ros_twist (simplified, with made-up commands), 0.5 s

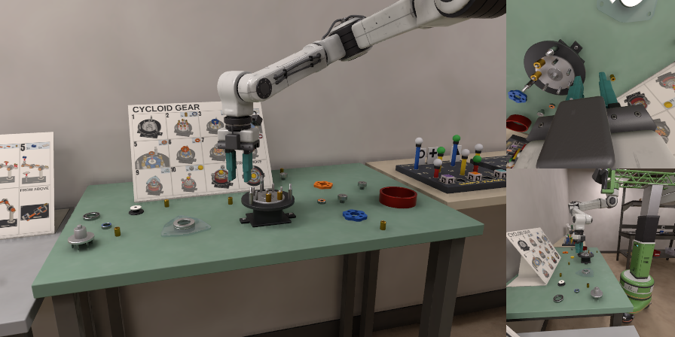R 640 364 106, -1 -1 -100, 57 82 -1, 32. Base. Camera -263 546 389, 93 -23 -28, -24 -97 -1

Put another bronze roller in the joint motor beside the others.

twist: {linear: {x: 0.139, y: 0.015, z: -0.093}, angular: {x: 0.00, y: 0.00, z: 0.05}}
gripper: {position: 0.032}
cmd_vel: {linear: {x: 0.000, y: 0.000}, angular: {z: 0.000}}
